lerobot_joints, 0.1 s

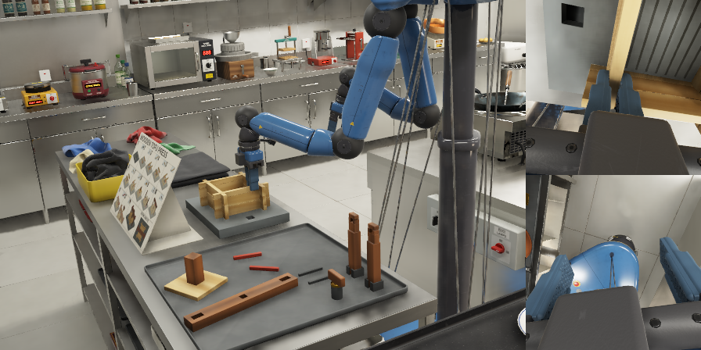R joints 20 -21 140 0 -104 -1, 324 -302 161, 24 -8 -97, -32 -95 0, 94. L joints -2 12 98 0 -110 46, 501 203 112, 0 0 -100, 69 -72 0, 11. Torso joints 795. Base. Camera -118 1855 719, 32 -90 -31, -95 -31 -7
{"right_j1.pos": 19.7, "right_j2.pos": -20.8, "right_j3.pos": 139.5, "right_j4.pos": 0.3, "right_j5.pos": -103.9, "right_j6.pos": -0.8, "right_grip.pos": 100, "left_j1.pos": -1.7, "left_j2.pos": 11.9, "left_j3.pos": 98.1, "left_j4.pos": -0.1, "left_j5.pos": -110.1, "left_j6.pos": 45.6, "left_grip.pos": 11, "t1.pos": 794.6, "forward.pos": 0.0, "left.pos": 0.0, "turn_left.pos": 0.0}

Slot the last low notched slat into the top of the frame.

{"right_j1.pos": 19.6, "right_j2.pos": -20.8, "right_j3.pos": 139.5, "right_j4.pos": 0.3, "right_j5.pos": -103.9, "right_j6.pos": -0.8, "right_grip.pos": 100, "left_j1.pos": -1.7, "left_j2.pos": 11.9, "left_j3.pos": 97.9, "left_j4.pos": -0.1, "left_j5.pos": -110.0, "left_j6.pos": 45.3, "left_grip.pos": 28, "t1.pos": 794.3, "forward.pos": -0.1, "left.pos": 0.1, "turn_left.pos": 0.0}
